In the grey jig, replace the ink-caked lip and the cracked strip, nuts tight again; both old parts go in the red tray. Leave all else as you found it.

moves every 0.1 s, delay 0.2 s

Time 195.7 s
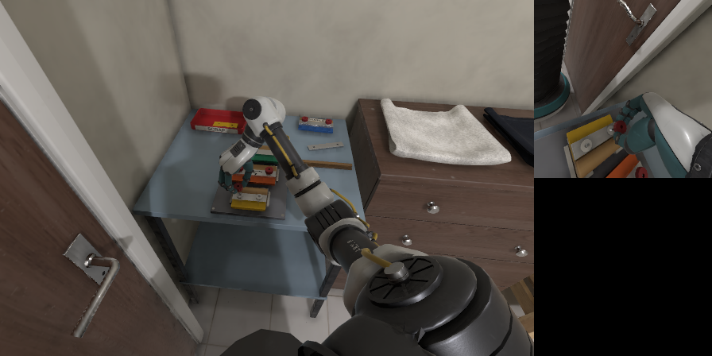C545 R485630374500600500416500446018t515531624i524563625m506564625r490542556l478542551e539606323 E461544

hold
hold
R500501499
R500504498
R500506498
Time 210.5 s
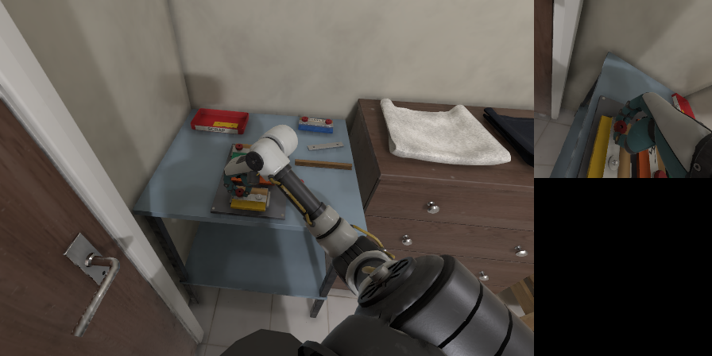C545 R485635374500600500411500546018t515530624i524563625m507563625r491540559l479540554e552619307 E461544

R500499499500549499500m499491497r500501499l500501498
R500499499500550498500
R500499499500552498500
R500499499500553499500r500501499
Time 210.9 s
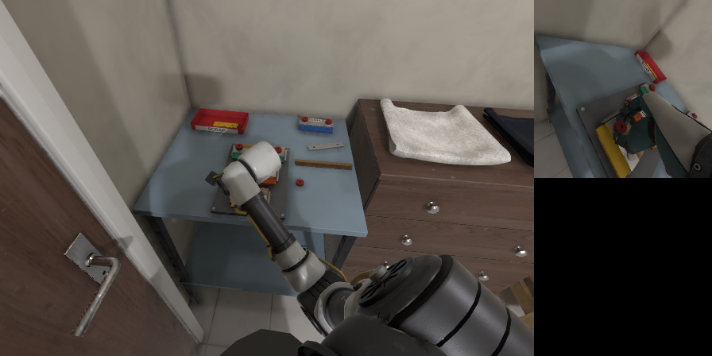C545 R486635374499600499466500594018t515530624i524563625m507563625r490541557l478541552e531627293 E461544

R500498499500554499500
R501498499500552498500
R501499499500550499500m500492497r500501500
R501498499501538499500t501509498i499495499m500496499
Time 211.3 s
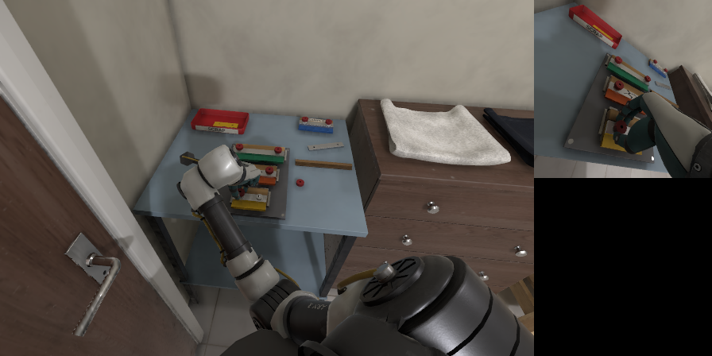C545 R486635374499600499542501591018t516530624i524563625m506563625r490542556l478541551e510624290 E461544

R501498499501520499500t500499500i500501500m500501500r500499500
R500498499500493500500t500498500i500503500m500503500r500499500
R500499499499466500500t500497500i500505500m500504500
R501499499500451500500t500493500i500508500m500508500r500499502l500499501
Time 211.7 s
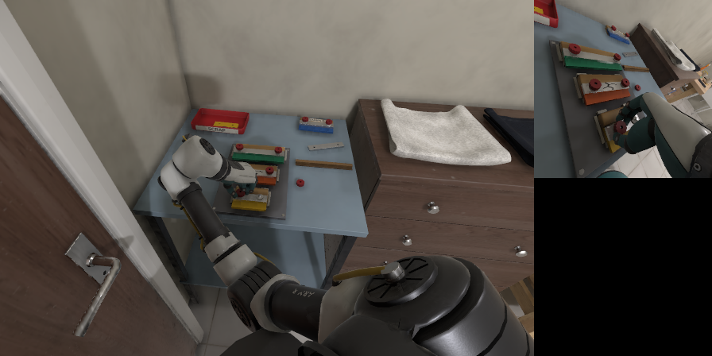C545 R486635374500600500583500556020t515529624i524563626m506564625r490543556l478541551e502618295 E461544

R501498499501447500500m500506500r500499504l500499503
R500497499501447501500t500497500l501498506
R499498499500447501500r500499506
R499498499500447500500
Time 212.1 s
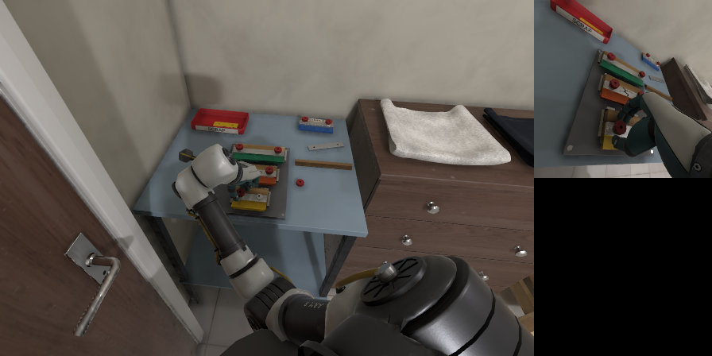C545 R486636374501600500535500594034t515522624i524571625m506571625r490541558l478541552e511625289 E461544

R499498499500450500500r500500504l500500502
R499498498500451501500r500500502l500500502
R499498498500451501500r500500502
R500498498499450501500l500500502
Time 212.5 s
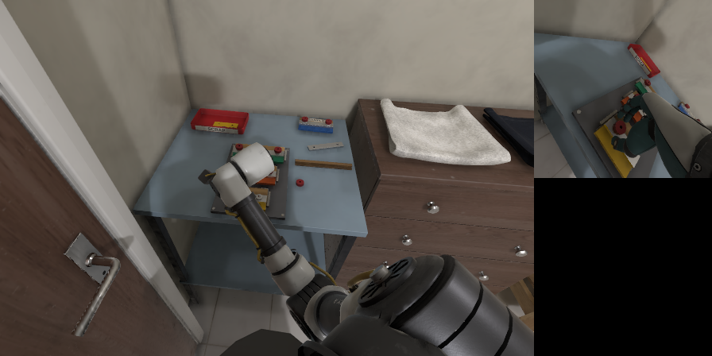C545 R486636374501600500459501591035t515522624i524572625m506572625r490540564l479539557e532627294 E461544

R500498499499449501500
R500497500499448501500
R500498500499446501500
R499498500499446501500t500509500i500491500m500492500
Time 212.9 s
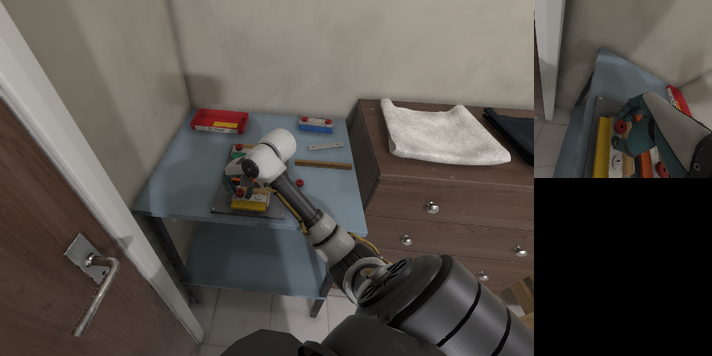C545 R485636374501600500408501540035t515522624i524572625m506572625r490540566l478539560e552618307 E461544

R499497499500446500500t500503500i499498500m500499500
R499497499500453500500i500498500m500499500
R499497498499472501500t500505500i500494500m500495500
Rt500505500i500494500m500495500
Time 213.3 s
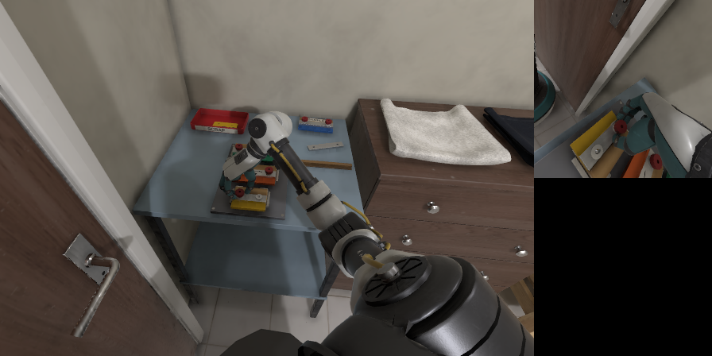C545 R485636374501600500407501462025t515527625i524567626m506567625r490540566l478539560e543610320 E461544

Rt500502500i500494500m500495500
R501498499t500504499i499497499m500499500
R500498499501507499500t501511497i499493498m500496498r500500498l501500498
R500499499501527499500t502519494i498490496m500492496r500500497l501500497
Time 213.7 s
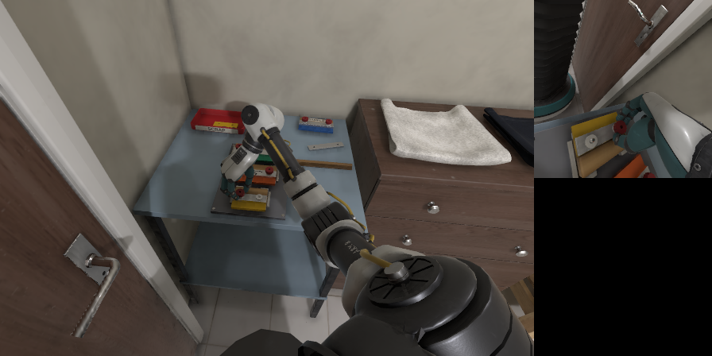C545 R485635373500600499419499441021t515528625i524564626m506564625r490540566l478539560e537607323 E461544

R500499499500545500500t503521493i498489496m500491496
R501498499500552500500r500500497l501500497
R501498498500554500500t504519494r500500497
R500498498501555500500l500500498
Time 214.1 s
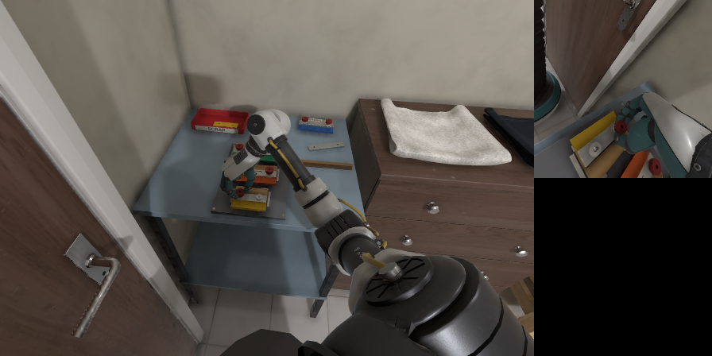C545 R486636374501600500404501473018t514530624i524563625m506563625r491540563l479539557e547611318 E461544

R499498499501553500500r500500497l500500498
R499498499501552500500
R499498499501549500500r499500497l500501498
R499498499500550500500
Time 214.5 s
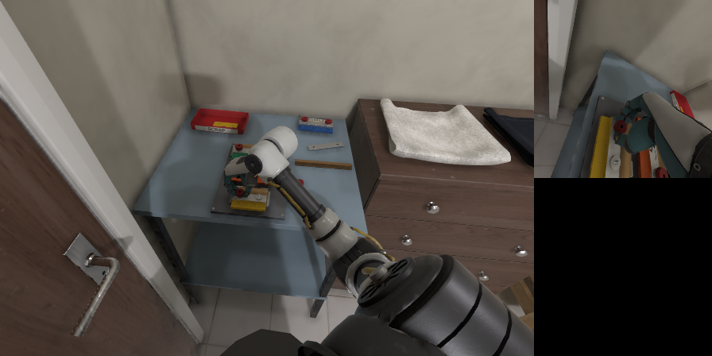C545 R485636374500600499413501550018t515530624i524563625m506563625r491540560l479539555e551619306 E461544

R500498499500549499500
R500498499500551499500m499492497r500501499l500501499
R500498499500553498500
R500498499500553498500
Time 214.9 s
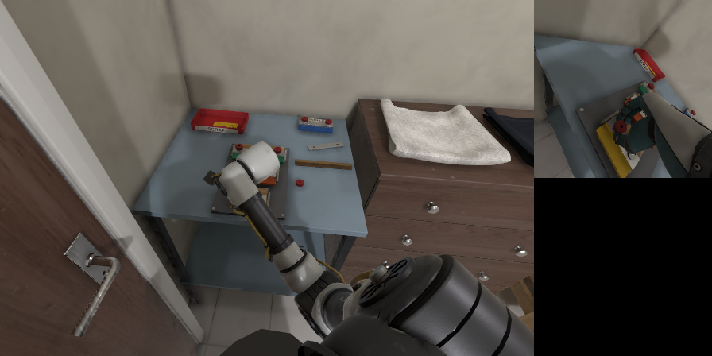C545 R486636374499600499468500595018t515530624i524563625m506563625r490540558l479540553e530627293 E461544

R499499499500553499500t502517495m500494498r500501499l500501499
R500498499500552499500t501515495i499491497m500495498
R500498499500549499500t501513496i499492498m500496498
R500498499501535499500t501506498i499497499m500498499
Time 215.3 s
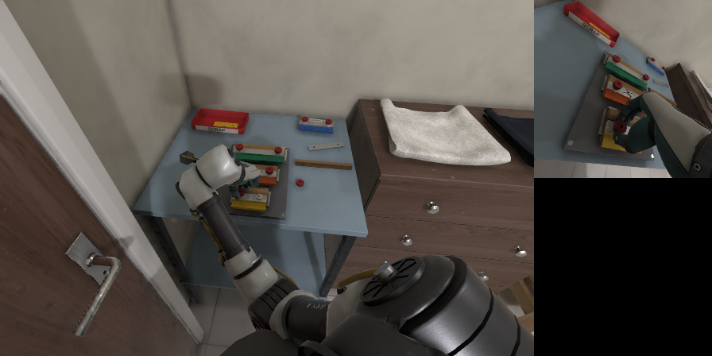C545 R486636374499600499545501589018t516530624i524563625m506563625r490541557l478541552e510624290 E461544

R500498499501516499500t501500500i499501500m500501500r500499501l500499501
R501498499500488500500t501498500i500503500m500503500
R501498498499462500500t501496500i500505500m500505500
R500498498500449500500t500493500i500508500m500507500r500500503l500500501
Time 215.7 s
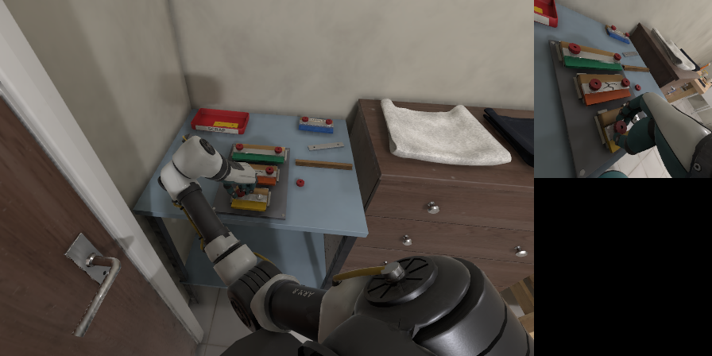C545 R486636374500600500583500556020t515528624i524563625m506563625r490541556l478542551e502618295 E461544

R500498499501446501500r500499504l500500503
R500498499500447501500t500497500l501499503
R499498499500447500500i500501500m500501501r500500505
R499498499501447500500l501498503
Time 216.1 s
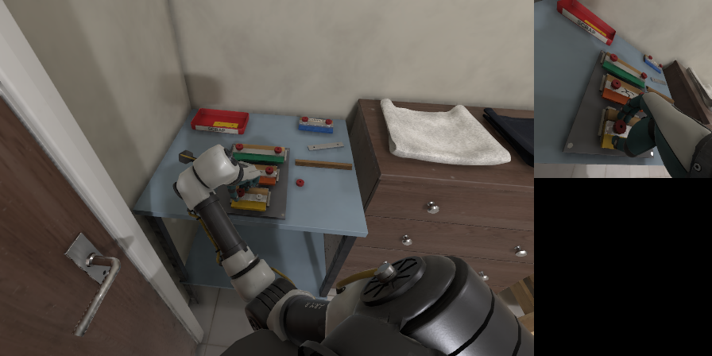C545 R486636374500600500531500595034t515522624i524571625m506570625r490540560l478541553e512625289 E461544

R499498499500449501500r500501503
R500498498499451501500r500500502l501499503
R500498498500451501500l500500502
R499498498500450501500
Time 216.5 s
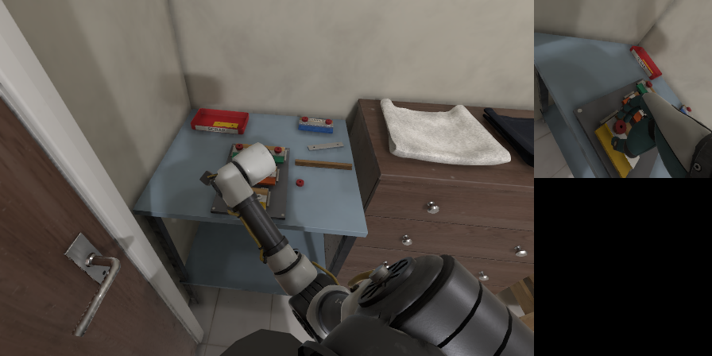C545 R486636374501600500456500590036t515521624i524572625m506571626r490540564l479539557e534627295 E461544

R499498499499448501500
R499498500499447501500
R500498500499447501500l500500501
R500497499499446500500t500511500i500489500m500489500
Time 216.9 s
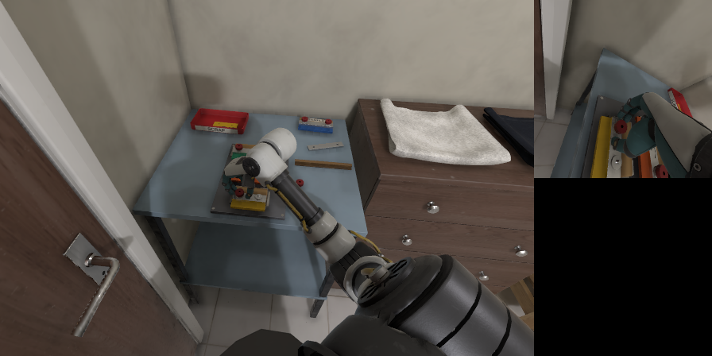C545 R485636374501600501407501536036t515521624i524572625m506571626r490540566l479539559e552617308 E461544

R500497499499446500500t500504499i500498499m500497499
R499497499499456501500t500502500i500497500m500497500
R499497499499477501500t500503500i500495500m500499499
R500498498500494500500t500503500i500496500m501500500
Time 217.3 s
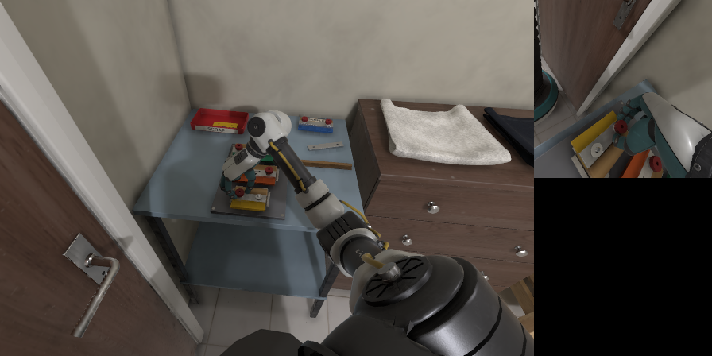C545 R485636374501600500409501459023t515527624i524566625m506566626r490540566l478539560e542609320 E461544

Rt500504500i500494500
Rt500504499i499497499m500498499l501500499
R500498499500510500500t502512497i499494498m499494498r500501498l501501498
R500499500500531499500t503519494i498491497m499491497r500500497l501500497
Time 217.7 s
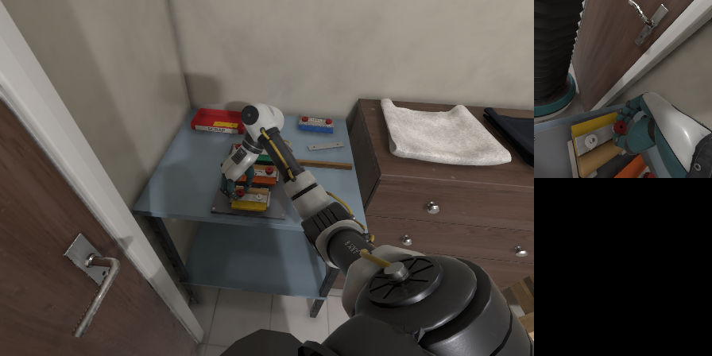C545 R486636373500600500419500441022t515528624i524564626m507566625r490540566l478539560e537607323 E461544

R500499499500548499500i498490497m500492497r500500497l501500497
R501498498501553500500t503516495r500500497
R500498498501554500500t503518494i498489496m500492497r500500497l500500497
R499498499501554500500r500500497
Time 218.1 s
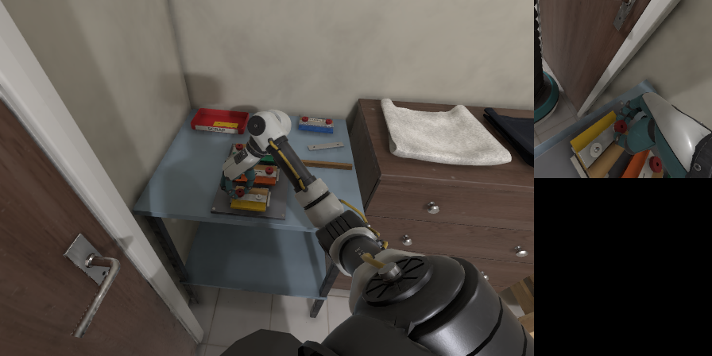C545 R486636374501600499403501477018t515531624i524563625m506564624r491540563l479539557e547611318 E461544

R499498499501552500500r500500497l500500498
R499498499501551500500i498489497r500501497l500501498
R499498499501550500500
R500498499500549500500
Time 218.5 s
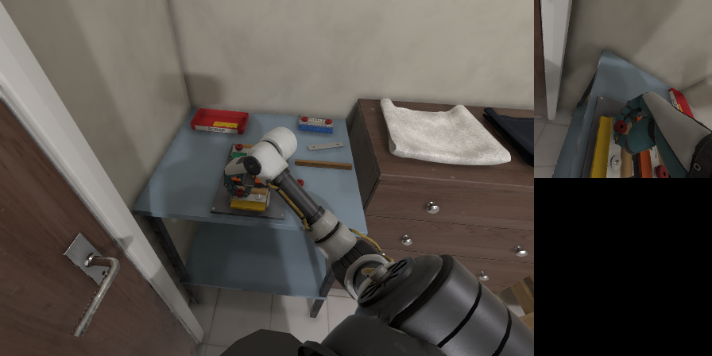C545 R485636374500600499415501553018t515531624i524563625m506563624r491540559l479539554e550620305 E461544

R500499499500550499500r499501499l500501499
R500499499500552498500
R500499499500553498500
R500499499500553499500t501515495i499490497m500494498r500501499l500501499
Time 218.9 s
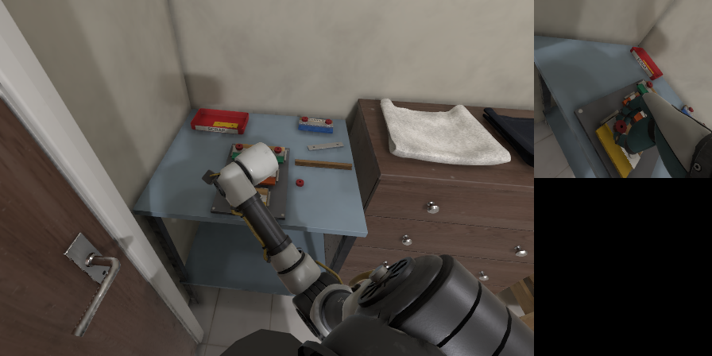C545 R486636374499600500473500596018t515530624i524563626m506563624r490541557l479540552e529628292 E461544

R500498499500552499500t501517495m500493498
R500498499500552499500t501515495m500494498r500501499
R500498499500548499500t501509497i498494498m500497499
R500498499500531499500t501503499i499498499m500499499
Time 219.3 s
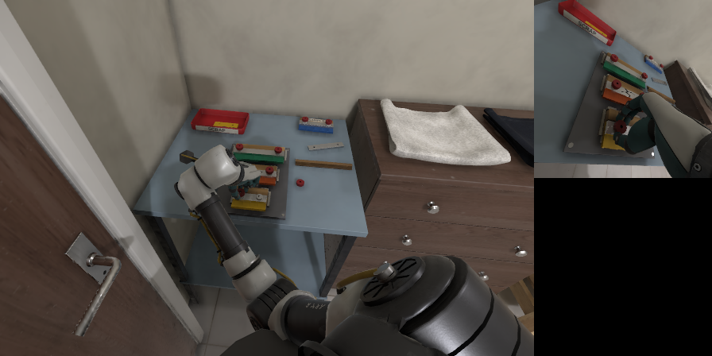C545 R486636374499600500548501588018t515530624i525563625m506563624r490542556l478542551e509624290 E461544

R500498499500510500500t501500500i500502500m500501500
R500498498500481501500t501498500i500504500m500503500
R501498498500456500500t501496500i500506500m500505500r500499500
R501498498500446500500t501493500i500508500m500508500r500499502l500500503
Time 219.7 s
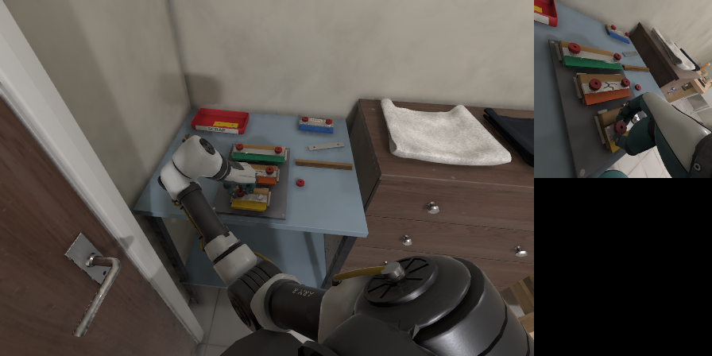C545 R486636374500600500582500557020t514528624i524563625m507564624r490542556l478542551e502618295 E461544

R500498499501444500500t500495500m500505500r500498506l500499504
R499498500501444500500l501498506
R499498500500446500500l500499503
R500498499500449501500i499500500m500501501r500500502l500500502
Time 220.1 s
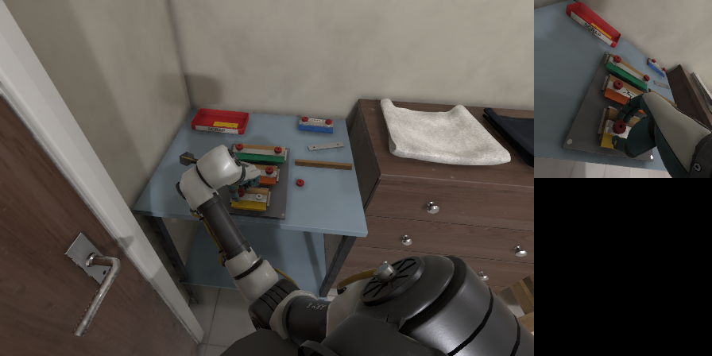C545 R486636374500600499524500597034t515522624i524571625m507571625r490541559l478541553e514626289 E461544

R500498498500450501500r500500502l500500502
R499498498500450501500r500500502
R499498498499452501500r500500502
R500498499499451501500r500500502
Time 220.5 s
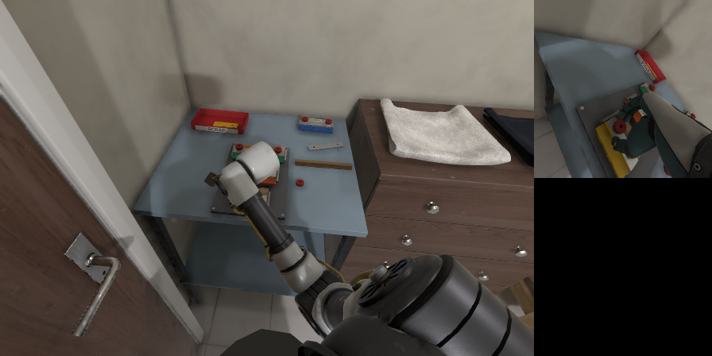C545 R486636374501600500449500586036t515521624i524572625m507572625r490540563l478540557e537626296 E461544

R500498499499448501500r500500502l501499501
R500498500499445500500t500509501i500491500m500490500
R499498500499444500500t500511501i500488500m500488500
R499497499499452501500t500505500i500495500m500498499
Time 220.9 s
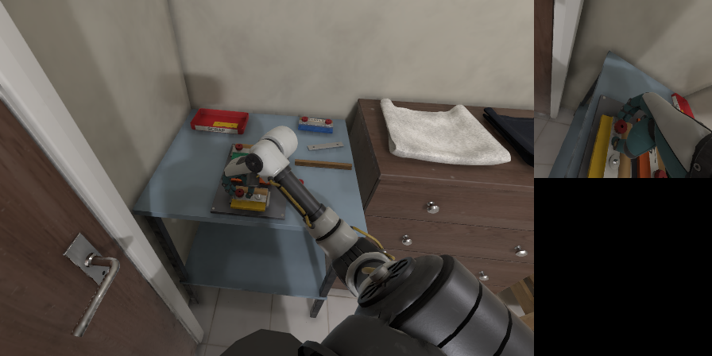C545 R485636374501600500404501528036t515521624i523572625m507572626r490540565l478540559e553616310 E461544

R499497499499474501500t500504498i500499499m500498498r500500499
R500497499500492501500t500511496i499497498m499496497r500500497l500500498
Rt501518494i499492497m499491497
Rt501516495r500500497l501500497
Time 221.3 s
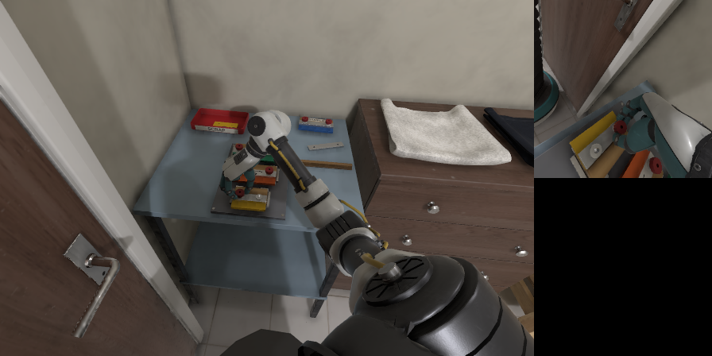C545 R485636373500600500406500465022t516528625i524565625m507565625r490540566l479539559e544610319 E461544

Rt501517495i499491498m500491497r500500497
Rr500500497l501501498
R500498499500502500500r500500497l500500498
R500498499500518499500r500500497l500500498
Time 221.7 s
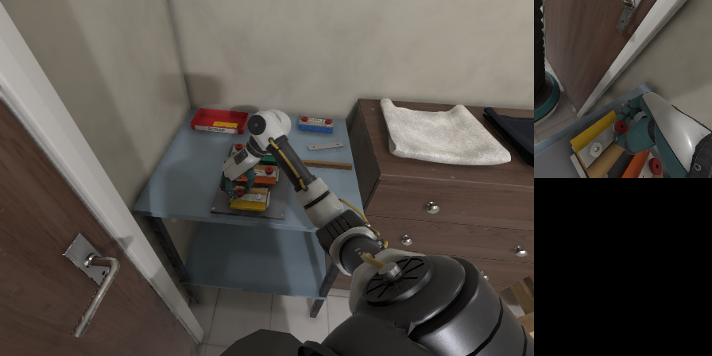C545 R485636374500600500407500464018t516530624i524564625m506563624r490540562l479539556e544610320 E461544

R500498499500537499500
R500498498501546500500r500501498l500501498
R500498498501547500500
R499499499500547500500
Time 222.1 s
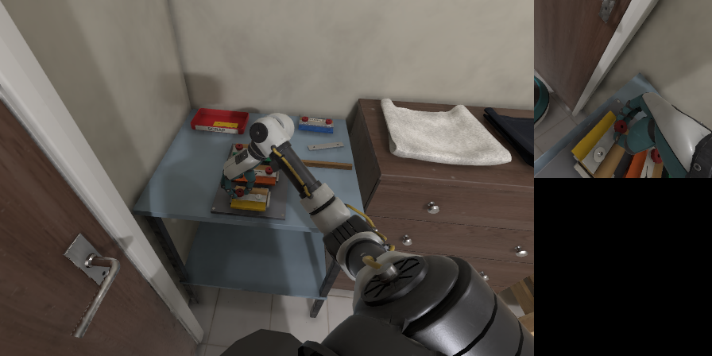C545 R486636374501600499400501491018t515530624i524563625m506563624r491540559l479539554e550612316 E461544

R499499499500548500500r499501499l500501499
R499498499501548500500
R500498500501548499500
R500499500500548499500r500501499l500501499
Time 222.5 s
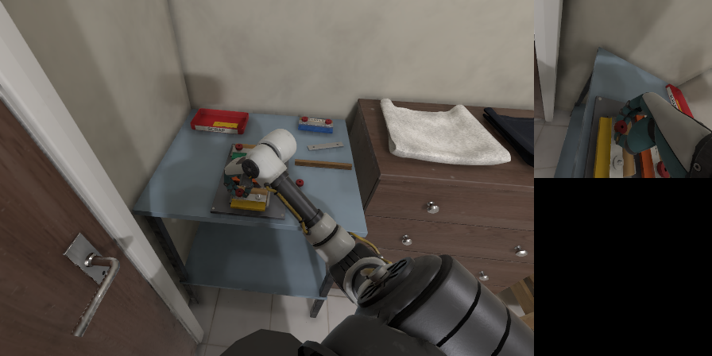C545 R485636374500600499418500557018t513530624i524563625m506564625r490541557l479541552e549621304 E461544

R500499499500546499500
R501499499500531499500t506517495m499490496r500502499
R501498499500512499500
Rt509517495
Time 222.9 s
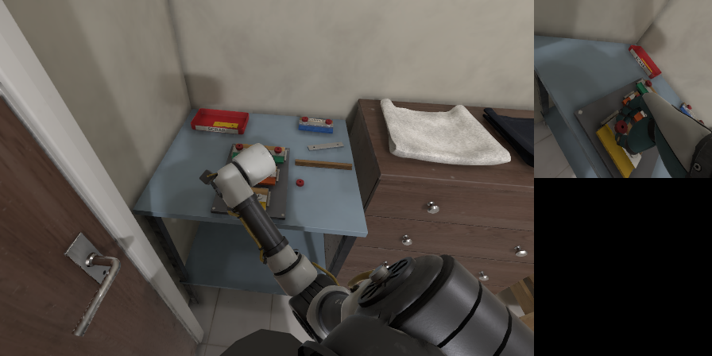C545 R485636374499600500474500597018t511531624i524562625m506564625r490542556l478542551e528628292 E461544

hold
hold
hold
R501499499500516499500
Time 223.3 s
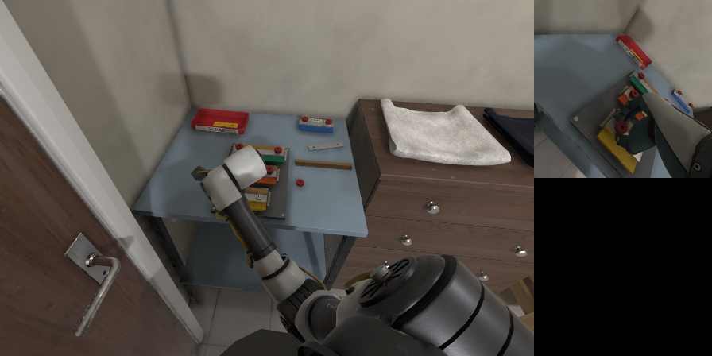C545 R485636374499600500485500599018t512531624i524562625m506564625r490543556l478542551e525628290 E461544

R501499499500531499500
R500499499500537499500t508518494
R500498499500536499500
R500498499500523500500t509517494i498491497m500493497
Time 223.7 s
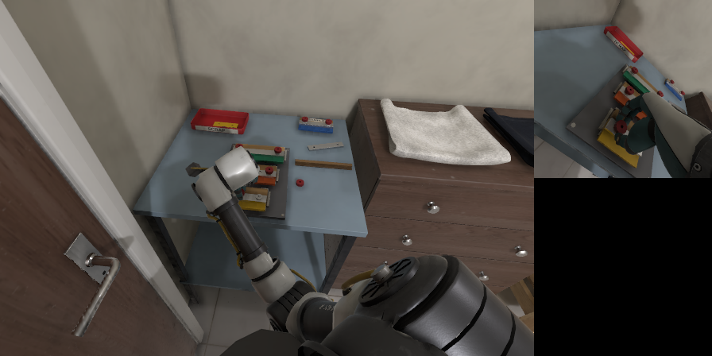C545 R485636374500600500507500600018t512530624i524563625m506563625r490543556l478542551e518627289 E461544

hold
Rt512517495i497490497
hold
hold
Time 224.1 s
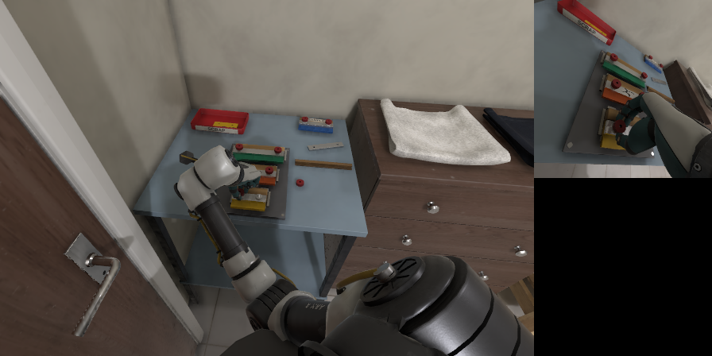C545 R486636374500600500540500592016t511531623i525563625m505561624r490543556l478542551e510625289 E461544

Rt506509498i499494498m500497499
Rt499500500i501500500m500501501
R498498500t499498500i501502500m500505501
Rt499496500i500504500m500506501
